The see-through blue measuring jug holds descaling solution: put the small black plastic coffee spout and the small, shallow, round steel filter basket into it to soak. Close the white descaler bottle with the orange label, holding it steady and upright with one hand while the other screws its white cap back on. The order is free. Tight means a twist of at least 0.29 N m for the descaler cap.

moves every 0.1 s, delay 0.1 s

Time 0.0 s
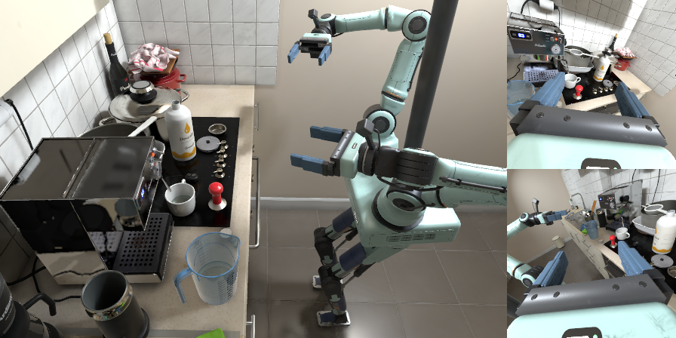C542 R541617510457517411412513545094e633597529 L528617399415516550549492587094e652623368

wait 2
L498498502499500500500
L495496504498500501500
L491493508497500502500
L487490512495500503500
L483487516494499504500e486482509
L479485521492499504500e482477512
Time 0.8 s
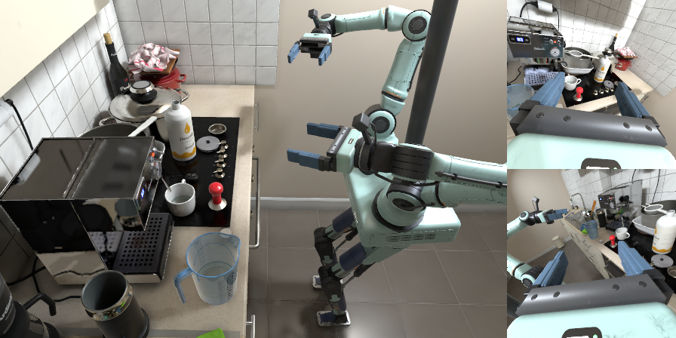C542 R541617510457517411412513546094e633597529 L526616402415516550549495587094e649621368

L476484527491500505500e478475515
L472483533490501506500e473474515
L469483539490501507500
L466484546490501507500
L464486552490502507500
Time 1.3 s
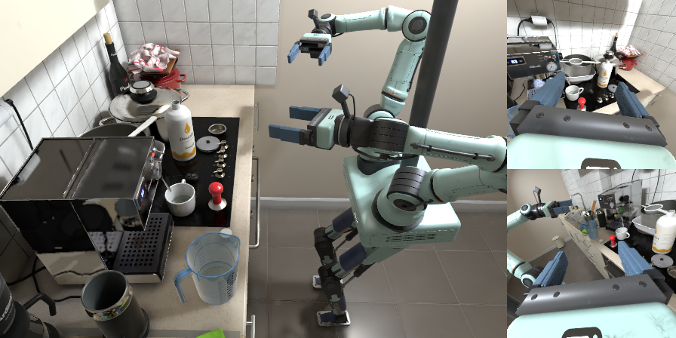C542 R541617510457517411412513546094e633597529 L515609413414516547549511586094e639610374

L462490559490503507500e455474524
L461495564491503507500
L461500569492504506500
L462507574493504505500
L463512577494505504500
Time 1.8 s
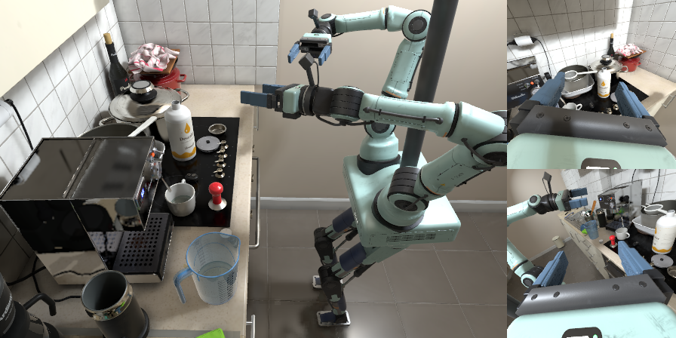C542 R541617510457517411412513546094e633597529 L499605438414515548551528582094e620600384

L465519579495505503500
L468525579496504502500
L471531578498504501500
L475536577499503499500e438509532
L478541573500503497500e438515531
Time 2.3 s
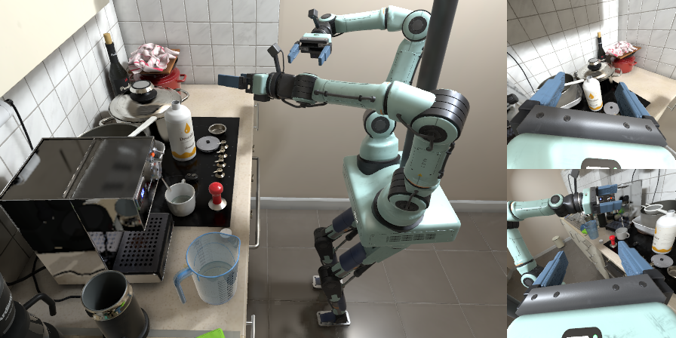C542 R541617510457517411412513546094e633597529 L483614471417516553555536576094e593597397

L481545568501502495500e440521529
L484549562502500493500e443526528
L487551556503499492500e446530527
L490553550503498490500e450533525
L492554544503498489500e454535523
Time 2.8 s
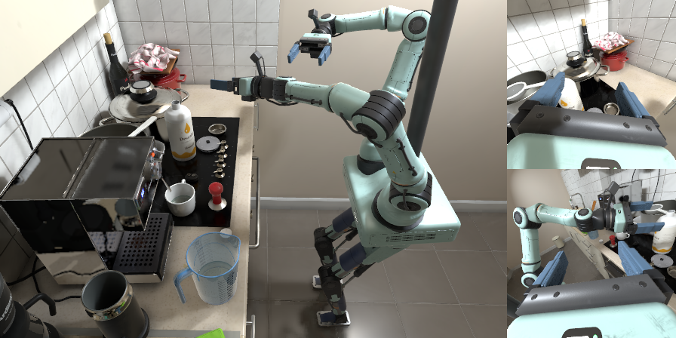C542 R541617510457517411412513546094e633597529 L475633500419521555559530575094e568605410

L495554539502498488500e458537521
L498553533502497487500e462538519
L500551528502497486500e467538517
L501549523501497486500e471537515
L502547520501497487500e475535514
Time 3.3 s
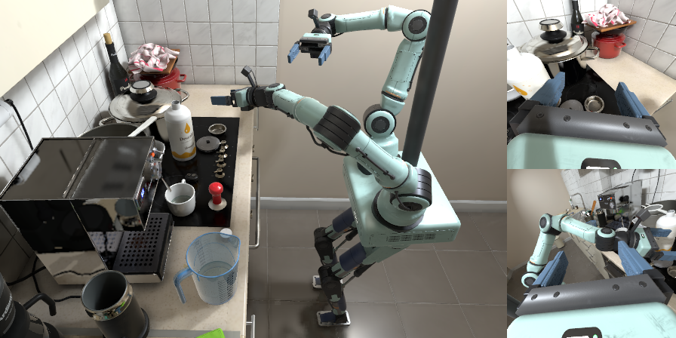C542 R541617510457517411412513546094e633597529 L472656516422534553560517578094e550621419

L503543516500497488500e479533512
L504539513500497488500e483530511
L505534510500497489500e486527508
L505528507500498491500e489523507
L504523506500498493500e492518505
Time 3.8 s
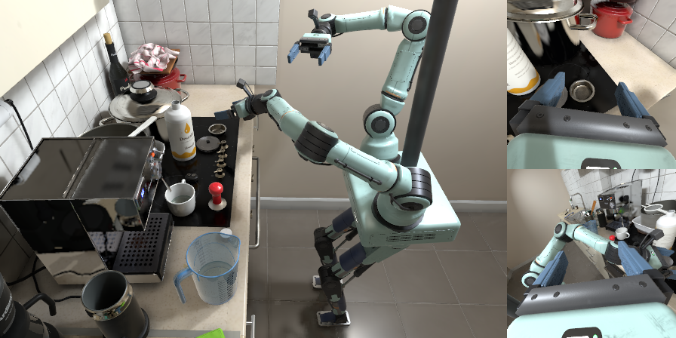C542 R541617510457517411412513546094e633597529 L474674523427547550558505581094e541635424

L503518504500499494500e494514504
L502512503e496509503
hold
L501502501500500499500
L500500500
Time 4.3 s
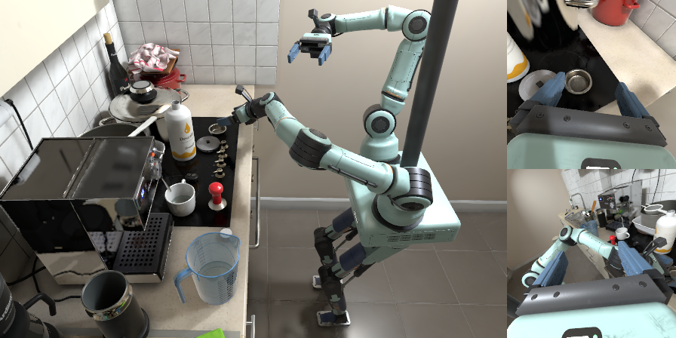C542 R541617510457517411412513546094e633597529 L475681525430553548557500582094e539641426

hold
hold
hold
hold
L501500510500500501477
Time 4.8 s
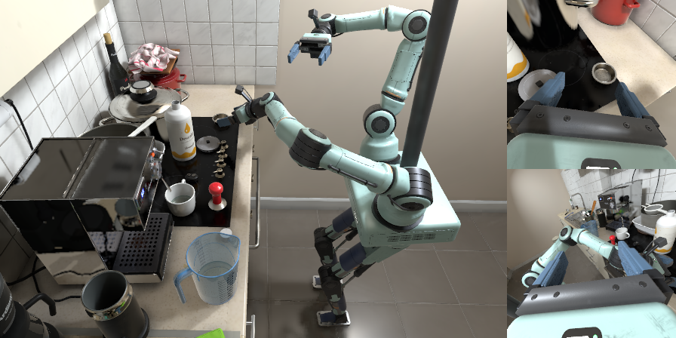C542 R541617510457517411412513545094e633597529 L475681525431553548557500582094e539641426

L502500521500499501460
L504501537501498501460
L503502544501497501470
L497510543
L489519533
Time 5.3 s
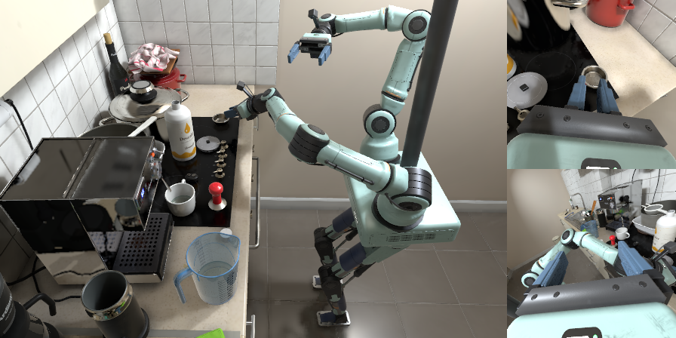C542 R541617510457517411412513546094e633597529 L476681535429552548556500583024e539643436

L484525522
L484525515
L486522510
L489519507
L493512504
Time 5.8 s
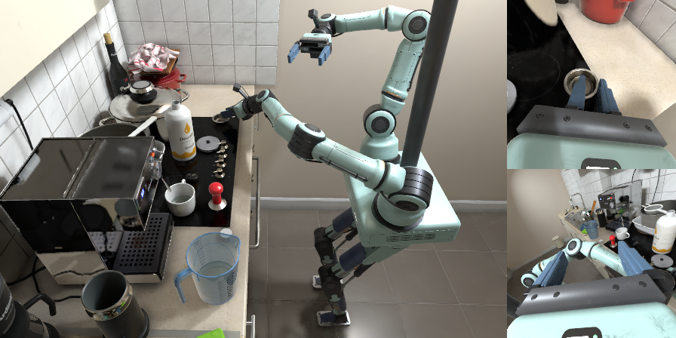C542 R541617510457517411412513546094e633597529 L470690545429552547555500584024e540652449

hold
L499502501
hold
hold
hold
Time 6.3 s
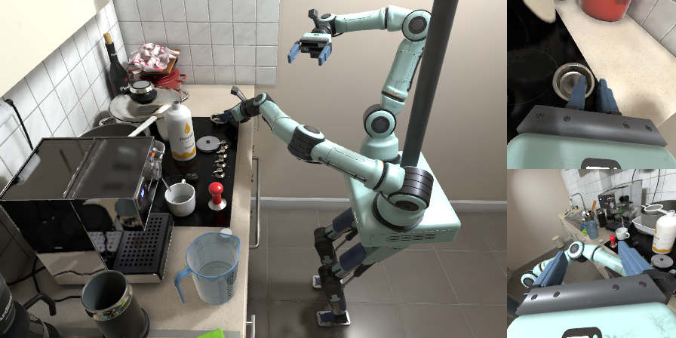C542 R541617510457517411412513546094e633597529 L468693546429552547555500584024e540655450

hold
L496500501
L493500501500499500476
L493500501
hold
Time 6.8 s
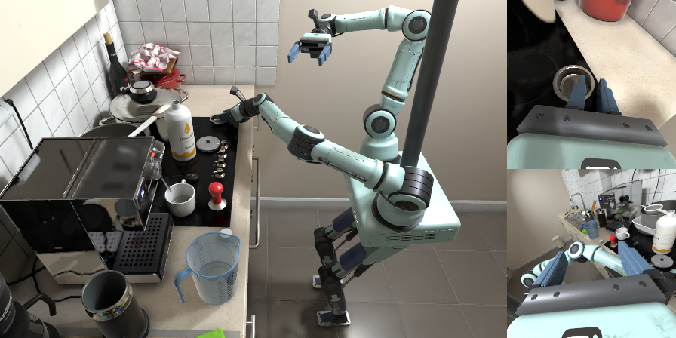C542 R541617510457517411412513545094e633597529 L467693546429552547555500584023e540655451

L498500500
L499498500
L499489500
L500478498
L501467489
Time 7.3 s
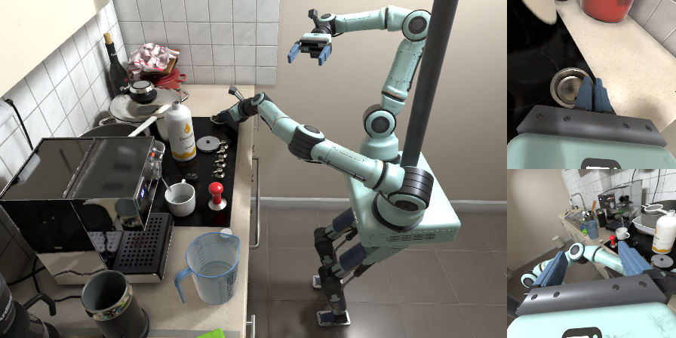C542 R541617510457517411412513545094e633597529 L466693547428552546554500584009e541656452

L502464477499501498500
L502470459498501496500
L502478445496501495500
L503484436496501495500e494475439
L503487433495501494500e498477438
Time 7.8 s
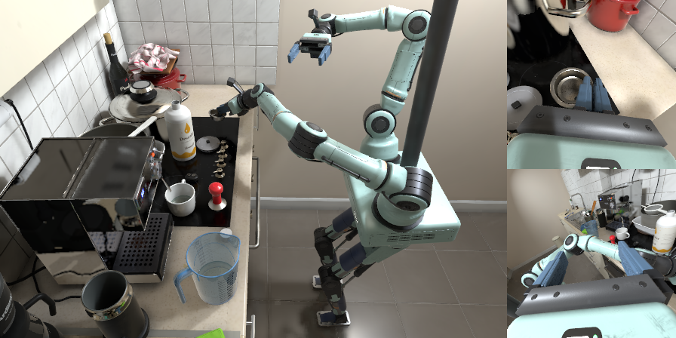C542 R541617510457517411412513545094e633597529 L467680535430555546555500584009e539646440

L503487432496500494500e502479440
L503487432496500494500e506479443
L504487432496500494500
L504488432495501494500
L504487433495501494500
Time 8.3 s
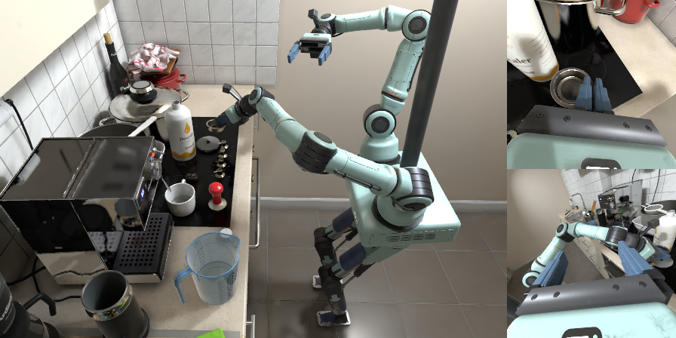C542 R541617510457517411412513545094e633597529 L469674507435563543555500583009e541636415

L503487433496501493500
L503487432496500493500
L503487432496500494500e521491456
L504487432496501494500
L503487432496501494500
